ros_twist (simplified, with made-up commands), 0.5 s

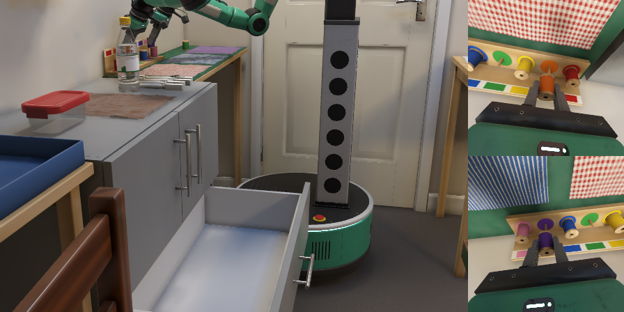R 619 6 883, 46 3 -89, -8 100 -1, 29. L 629 238 881, 46 0 -89, 0 100 0, 29. Base. Camera -173 2040 1127, 21 -92 -32, -98 -22 0

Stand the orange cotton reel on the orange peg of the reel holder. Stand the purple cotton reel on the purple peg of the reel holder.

right_twist: {linear: {x: 0.016, y: 0.009, z: -0.007}, angular: {x: 0.00, y: 0.00, z: 0.00}}
right_gripper: {position: 0.024}
left_twist: {linear: {x: 0.019, y: 0.009, z: -0.008}, angular: {x: 0.00, y: 0.00, z: 0.00}}
left_gripper: {position: 0.024}
cmd_vel: {linear: {x: 0.000, y: 0.000}, angular: {z: 0.000}}
